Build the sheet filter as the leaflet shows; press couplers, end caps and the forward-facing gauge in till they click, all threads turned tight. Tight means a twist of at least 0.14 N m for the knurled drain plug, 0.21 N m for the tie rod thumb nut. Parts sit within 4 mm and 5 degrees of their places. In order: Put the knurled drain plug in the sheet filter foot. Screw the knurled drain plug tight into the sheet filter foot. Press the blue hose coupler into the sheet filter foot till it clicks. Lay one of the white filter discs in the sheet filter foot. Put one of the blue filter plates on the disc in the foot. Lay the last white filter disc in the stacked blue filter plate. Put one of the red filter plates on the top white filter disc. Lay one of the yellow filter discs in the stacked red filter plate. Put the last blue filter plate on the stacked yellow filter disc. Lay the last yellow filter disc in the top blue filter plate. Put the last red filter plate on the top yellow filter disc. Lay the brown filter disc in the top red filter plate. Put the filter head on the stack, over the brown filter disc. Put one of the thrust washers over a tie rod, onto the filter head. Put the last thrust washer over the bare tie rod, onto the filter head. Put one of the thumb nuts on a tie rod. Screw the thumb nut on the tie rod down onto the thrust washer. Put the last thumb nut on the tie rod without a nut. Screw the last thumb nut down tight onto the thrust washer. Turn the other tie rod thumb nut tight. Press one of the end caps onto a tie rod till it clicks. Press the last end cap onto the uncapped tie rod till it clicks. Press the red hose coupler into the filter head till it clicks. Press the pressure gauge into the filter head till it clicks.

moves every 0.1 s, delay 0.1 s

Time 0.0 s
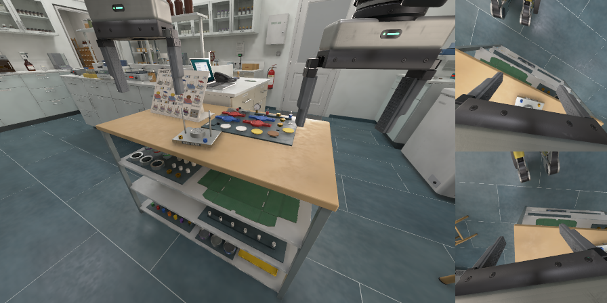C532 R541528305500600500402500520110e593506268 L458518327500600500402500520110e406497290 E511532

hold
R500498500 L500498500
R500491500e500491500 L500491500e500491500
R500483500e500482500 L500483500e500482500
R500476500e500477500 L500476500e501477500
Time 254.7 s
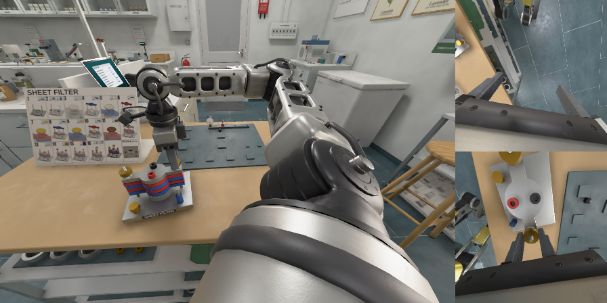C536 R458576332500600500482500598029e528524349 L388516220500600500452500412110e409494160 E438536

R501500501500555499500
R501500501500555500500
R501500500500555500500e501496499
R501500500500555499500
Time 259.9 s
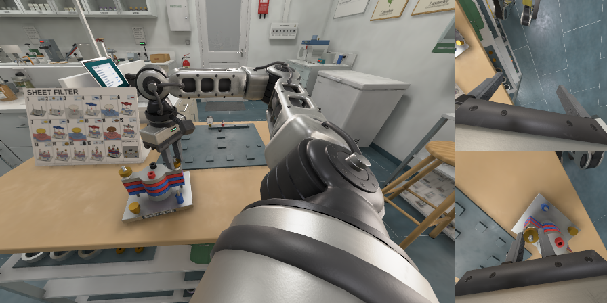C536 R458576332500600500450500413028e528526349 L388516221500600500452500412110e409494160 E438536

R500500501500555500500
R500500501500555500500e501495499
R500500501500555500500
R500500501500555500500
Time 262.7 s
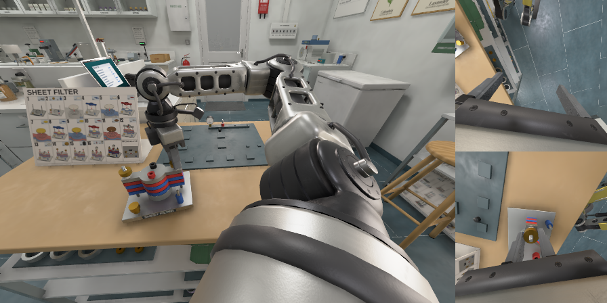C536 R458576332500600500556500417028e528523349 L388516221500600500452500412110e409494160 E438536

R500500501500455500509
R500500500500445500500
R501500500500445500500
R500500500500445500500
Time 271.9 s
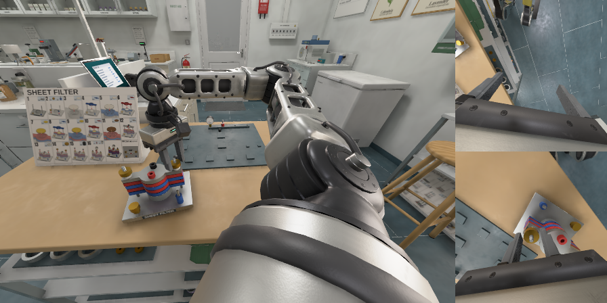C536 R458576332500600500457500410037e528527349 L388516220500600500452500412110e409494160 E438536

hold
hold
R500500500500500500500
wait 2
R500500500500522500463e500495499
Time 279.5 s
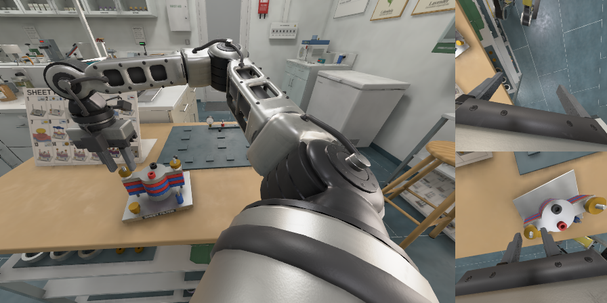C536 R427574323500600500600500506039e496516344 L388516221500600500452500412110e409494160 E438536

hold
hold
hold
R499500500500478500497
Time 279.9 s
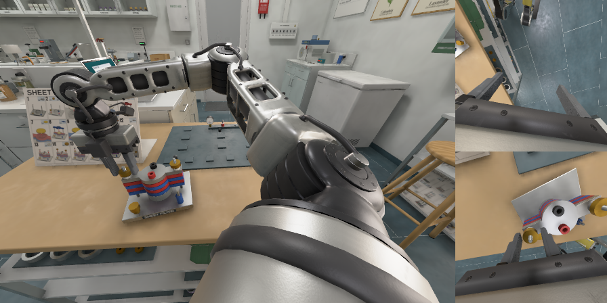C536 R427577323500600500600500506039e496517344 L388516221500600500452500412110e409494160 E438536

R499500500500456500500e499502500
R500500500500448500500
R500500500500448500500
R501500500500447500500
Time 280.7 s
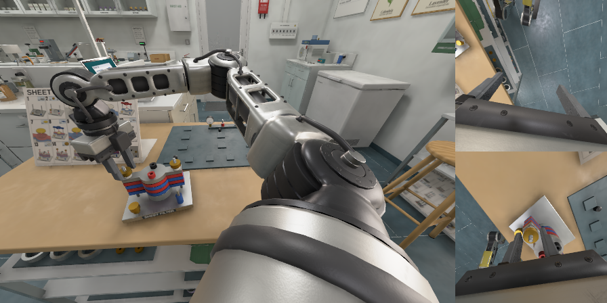C536 R427576323500600500512500599036e496520345 L388516221500600500452500412110e409494160 E438536

R500500500500447500500
R500500500500447500500
R500500500500448500500e500501500
R500500500500448500500
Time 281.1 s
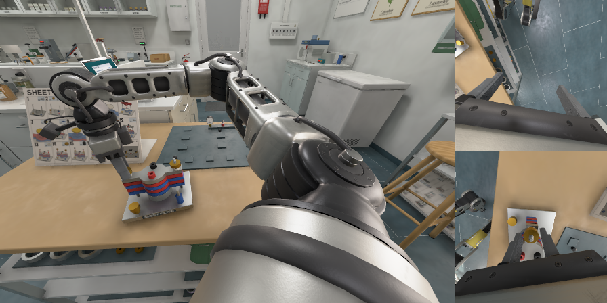C536 R427576323500600500438500578036e496522345 L388516221500600500452500412110e409494160 E438536

R500500500500447500500
R500500500500447500500
R500500500500447500500
R500500500500447500500e499501500
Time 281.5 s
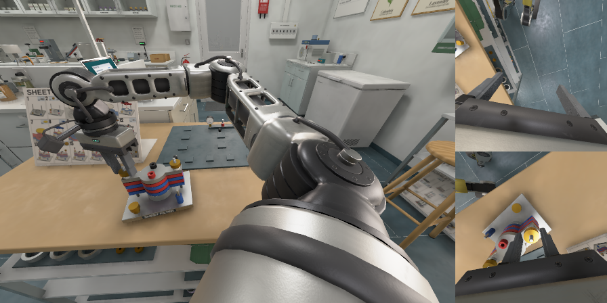C536 R427576323500600500401500512036e496523345 L388516220500600500452500412110e409494160 E438536

R500500500500447500500
R500500500500447500500
R500501500500447500500
R500500500500448500500
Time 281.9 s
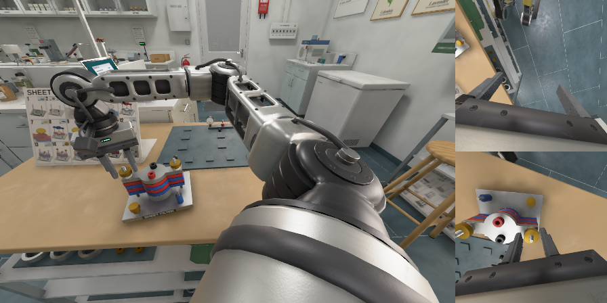C536 R427576323500600500422500438036e496525346 L388516221500600500452500412110e409494160 E438536

R500500500500448500500e500500500
R500500500500447500500
R500500500500450500500
R500500501500469500500
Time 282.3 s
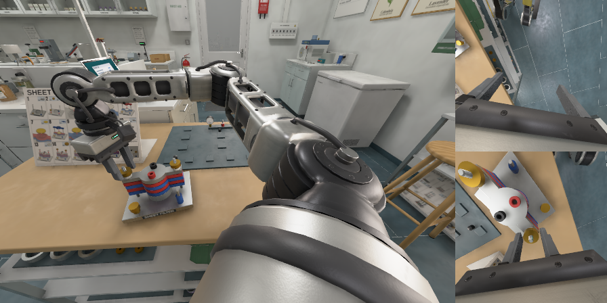C536 R427576323500600500496500400036e496526346 L388516221500600500452500412110e409494160 E438536

R500500500500489500500
R500500500
hold
R500500500500504500464
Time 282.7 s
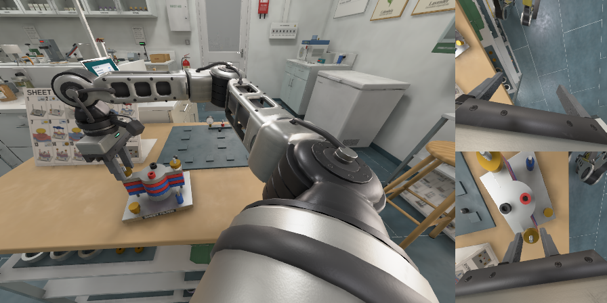C536 R427576324500600500506500400036e496526346 L388516220500600500452500412110e409494160 E438536

R500500500500523500500
R500500500500543500500
R500500500500553500500e500495499
R500500500500555499500
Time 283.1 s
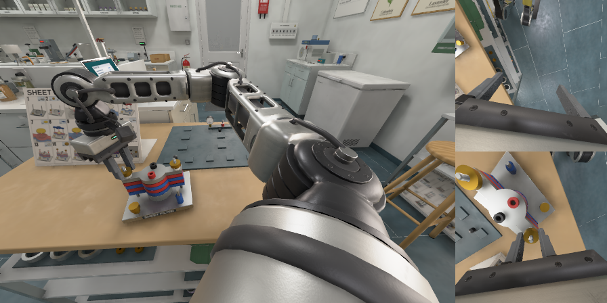C536 R427576323500600500465500406029e496526346 L388516220500600500452500412110e409494160 E438536

R500500500500555499500
R500500501500555500500
R500500501500555500500e500494499
R500500501500555500500
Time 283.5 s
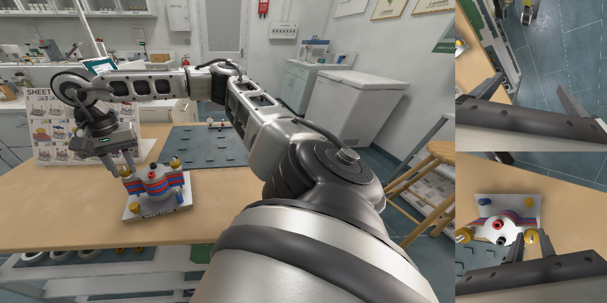C536 R427576323500600500408500461029e496525346 L388516220500600500452500412110e409494160 E438536

R500500501500555500500
R500500501500555500500
R500500501500555500500
R500500501500555499500
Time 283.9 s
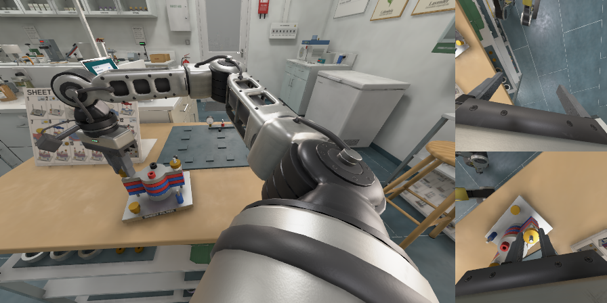C536 R427576323500600500409500540029e496523345 L388516221500600500452500412110e409494160 E438536

R501500501500555499500e501494499
R501500501500555500500
R501500501500555500500
R501500500500555499500
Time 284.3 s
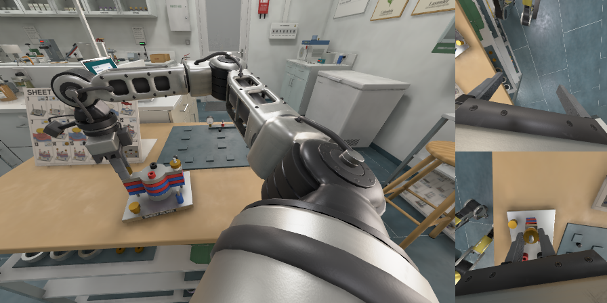C536 R427577323499600500466500594029e496521345 L388516221500600500452500412110e409494160 E438536

R501500500500555499500e499493498
R501500500500555500500
R501500500500555500500
R501500500500553500500
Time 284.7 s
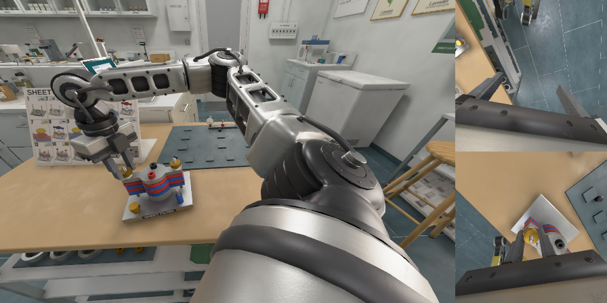C536 R427577323499600500545500589029e496519345 L388516221500600500452500412110e409494160 E438536

R501500500500540500500
R501500500499527500500
R501500500499520500500
R500500500500496500500
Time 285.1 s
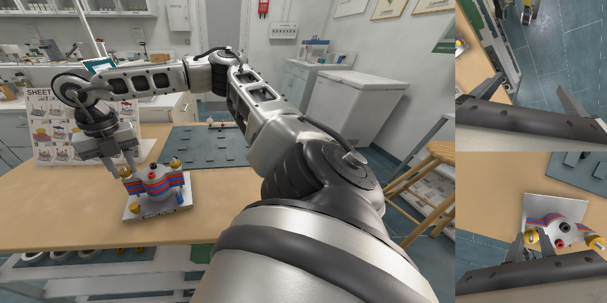C536 R427577323499600500584501554029e496519344 L388516221500600500452500412110e409494160 E438536

R500500501501488500500
hold
hold
hold
R500500501501502500500
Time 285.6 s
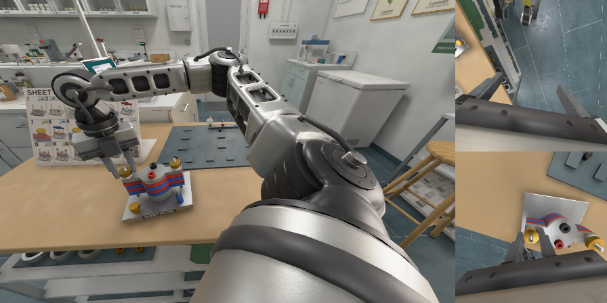C536 R427577323499600500580501560029e496519345 L388516221500600500452500412110e409494160 E438536

R500500501501519500500
R500500501500539500500
R500500500500548500500
R500500500500549500500e500493498
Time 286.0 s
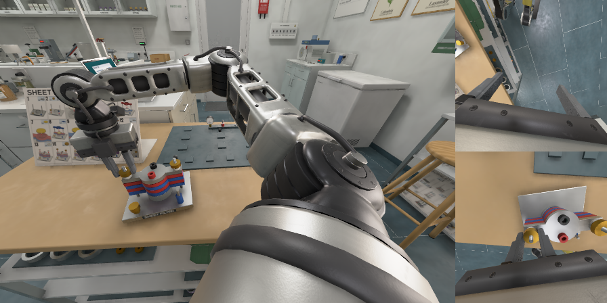C536 R427577324499600500596501527028e496519344 L388516221500600500452500412110e409494160 E438536

R500500500499550500500
R500500500499552500500
R500500500500552500500
R500500500500547500500
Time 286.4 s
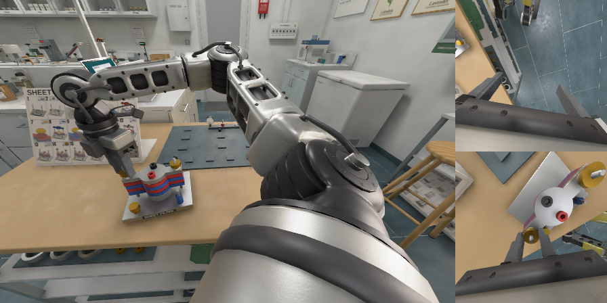C536 R427577324500600500590500456029e496517344 L388516221500600500452500412110e409494160 E438536

R500500500500530500500
hold
hold
hold
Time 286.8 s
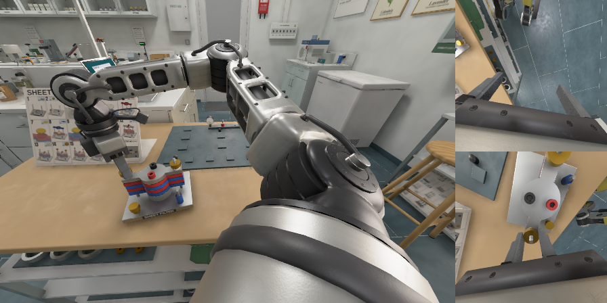C536 R427577324500600500569500428029e496516343 L388516221500600500452500412110e409494160 E438536

R500500500500501501510
hold
R500500500500501500500
hold
R500495501
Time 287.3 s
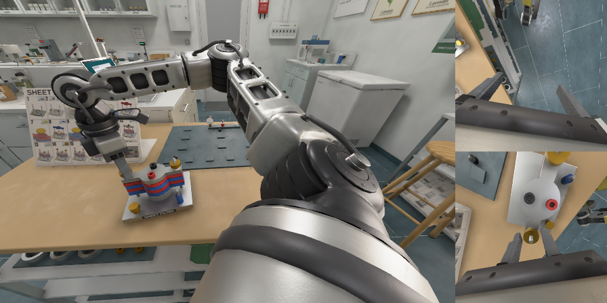C536 R427577324499600500568501427039e496516344 L388516221500600500452500412110e409494160 E438536

R501487503
R504484514500501500500e508493500
R508488533e516497504
R512494546500501500500
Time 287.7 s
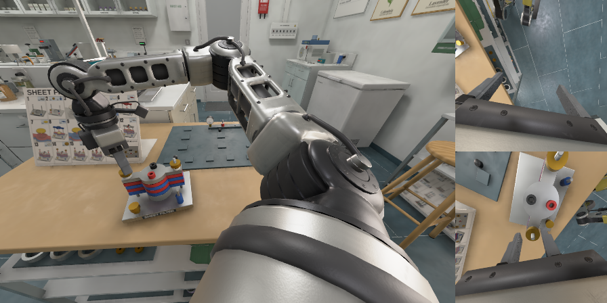C536 R428572326500600500568501427039e498514344 L388516220500600500452500412110e409494160 E438536

R514501549500501500500
R512504542
R508504530501501500500
R507505526
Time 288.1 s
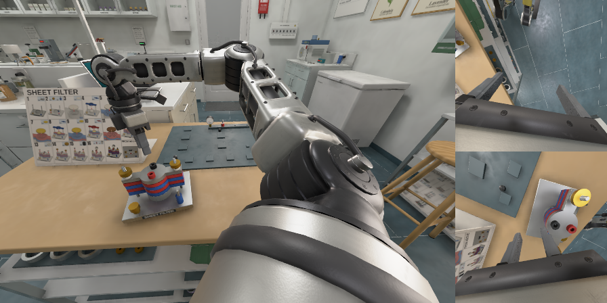C536 R433572345500600500567500426039e505517346 L388516221500600500452500412110e409494160 E438536

R509508532500501500500
R511514540
R512522543500501499500
R510530540
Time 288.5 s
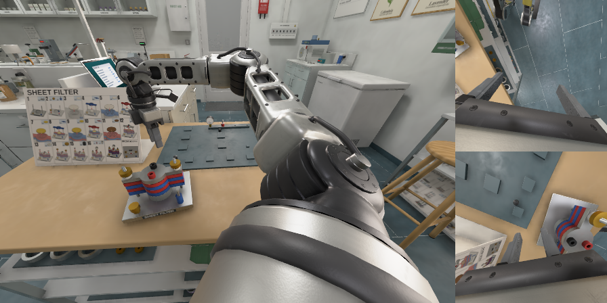C536 R437575359500600500566500425039e508520348 L388516220500600500452500412110e409494160 E438536

R508539532501502500500
R506539521
R503531510e498508501
R501518503
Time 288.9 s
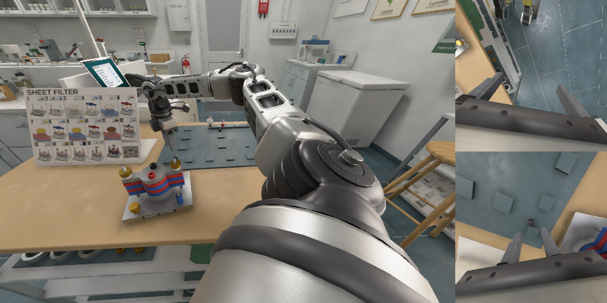C536 R441590373500600500564500423039e508527349 L388516220500600500452500412110e409494160 E438536

R500507500
hold
R500500500
hold
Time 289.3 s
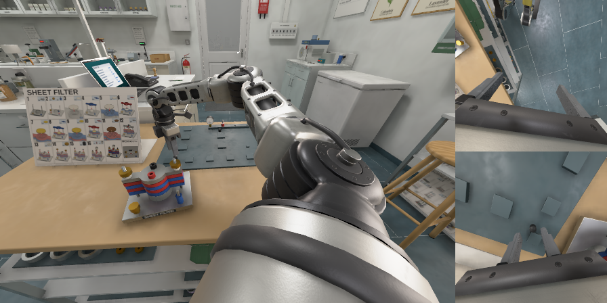C536 R441595374500600501564500424039e508528349 L388516220500600500452500412110e409494160 E438536

R500504499500501500491
R501513498
R502519498
R501519499
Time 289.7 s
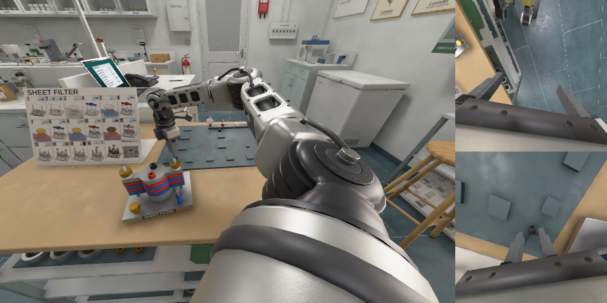C536 R441599373500600501564500423030e508529349 L388516220500600500452500412110e409494160 E438536

R500513499
R500506500
hold
hold
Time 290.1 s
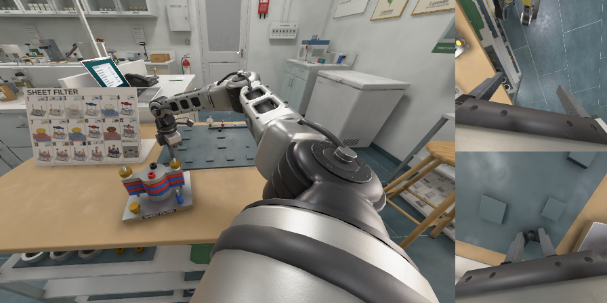C536 R442603373500600501564500423030e507531349 L388516221500600500452500412110e409494160 E438536

hold
R500500500499500500470
hold
R500500500500500500500
hold
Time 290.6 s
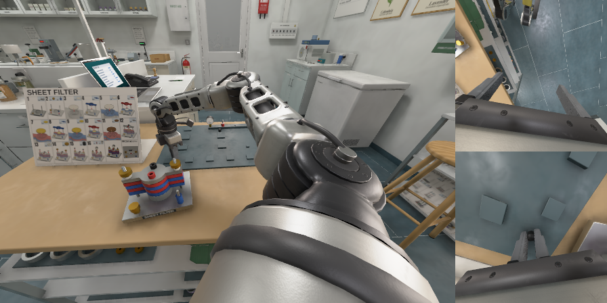C536 R442603373500600500564500423014e507531349 L388516221500600500452500412110e409494160 E438536

R500496499500499500500
R500490499500496500500
R498483494500491500500
R495476485500485500500
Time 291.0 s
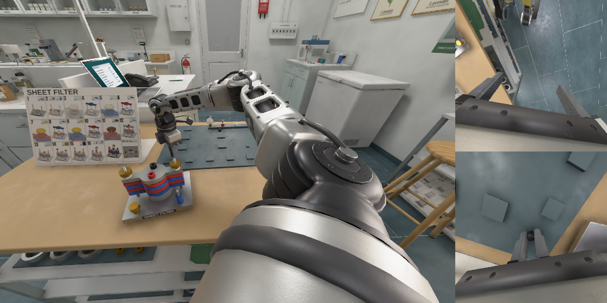C536 R442601373500600500567500426014e508530349 L388516221500600500452500412110e409494160 E438536

R494472478500482500500
R493473474500481500500
R492475472500481500500
R491477471500481499500
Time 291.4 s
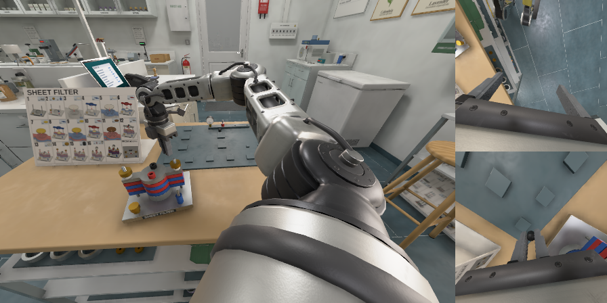C536 R439589363500600500584500446014e509526349 L388516220500600500452500412110e409494160 E438536

R491479471500482499500
R491481471500482500500
R493484475499485500500e495490497
R495487481499489500500
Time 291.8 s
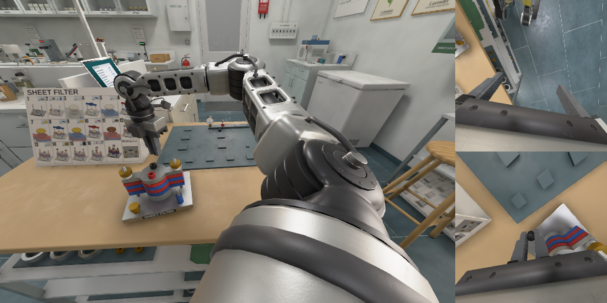C536 R435580351500600501596500471014e507522348 L388516221500600500452500412110e409494160 E438536

R495488482500489500500
R493486477500486500500
R491483471500483500500
R491482469500482500500
